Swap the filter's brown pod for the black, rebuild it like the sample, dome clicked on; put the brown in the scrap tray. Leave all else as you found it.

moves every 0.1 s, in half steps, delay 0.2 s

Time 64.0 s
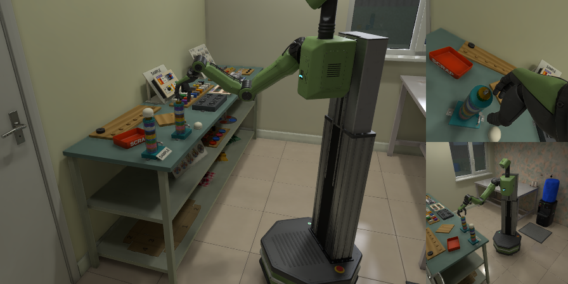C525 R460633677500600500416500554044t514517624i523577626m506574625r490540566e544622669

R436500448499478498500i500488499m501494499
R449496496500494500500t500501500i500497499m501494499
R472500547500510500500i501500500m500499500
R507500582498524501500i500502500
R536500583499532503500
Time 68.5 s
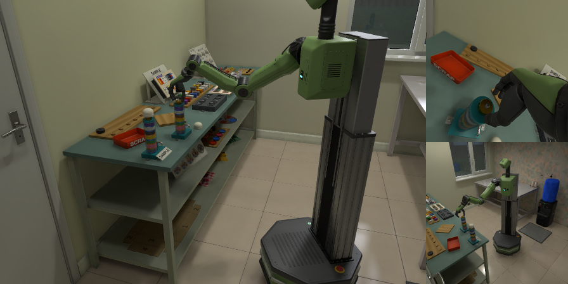C525 R453632681500600500417500555043t517516624i524574625m506574625r490540566e540617670

R501498495500500500500
Rt501499500
R516500488
R543502467500498500500
R539502441500490500500
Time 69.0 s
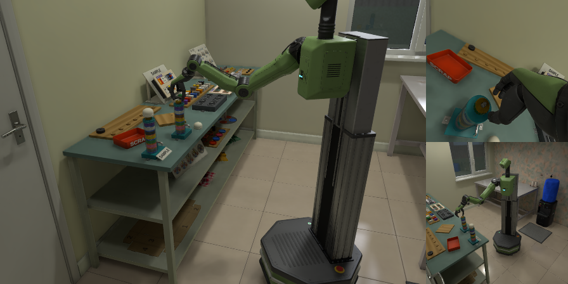C525 R453632682500600500417500556038t514520624i524574625m506574625r490540566e540617671

R498498424500476500500
R459498424499470498500
R438500440499472498500i501487499m501497500
R443500476i500495499m501492499
R462496526500502500500i500499500
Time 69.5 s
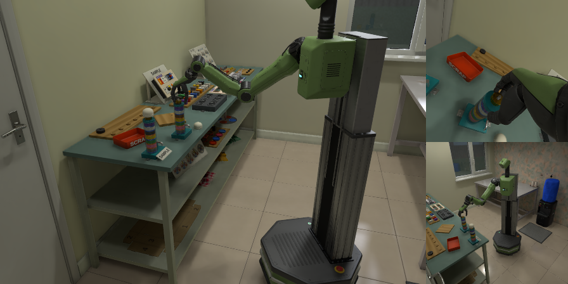C525 R455632671500600500410500544044t515520624i524577626m505581626r490540566e541621665

R492498568498518501500i500501500m500499500
R522500587499530503500
R546500573501530502500m500501500
R563502553502526499500t491505500
R554502519500514500500t489511499
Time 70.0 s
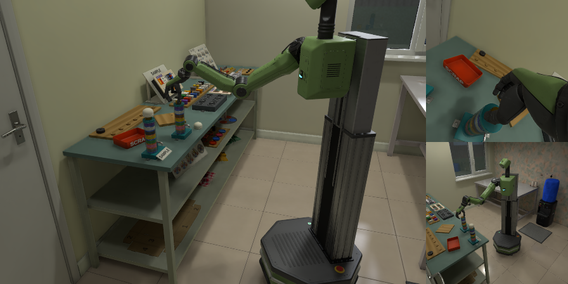C525 R449632676500600499413500549044t527515625i524573625m506573625r490540566e537615667

R537502473500498500500t497504499
R510498431500480500500t498501499
R479498412501468497500t501499500
R451498422499466498500
R436500438499472498500i501487500
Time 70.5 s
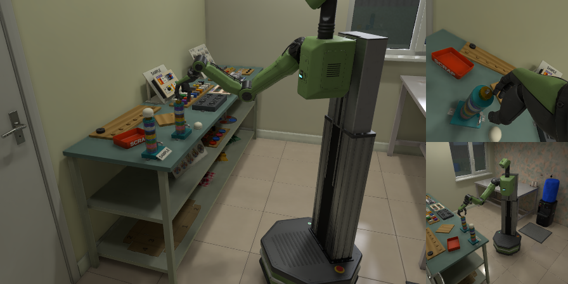C525 R459632676499600501415499552043t514521624i522582626m506574625r490540566e543622668

R444500473500486500500m501492499
R462498526501502502500i500499500
R492500568498518501500i500501500m500499500
R522500587498530501500
R546500573500532500500m500501500
